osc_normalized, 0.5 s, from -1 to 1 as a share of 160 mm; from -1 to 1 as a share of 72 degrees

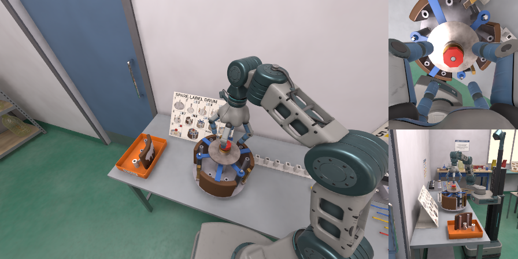R 428 162 315, 0 0 -100, -18 -98 0, 92, tips 0 -56 157, 54 0 157, 0 55 158, -54 0 157. Base. Camera 18 186 739, 68 20 -71, 28 -96 0

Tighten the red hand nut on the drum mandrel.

[-0.004, 0.002, 0.426, 0.000, 0.000, 0.000, -0.24, 0.000, 0.000, 0.000, 0.000, 0.000, 0.000, 0.000, 0.000, 0.000, 0.000, 0.000, 0.000, 0.000, 0.000, 0.000]
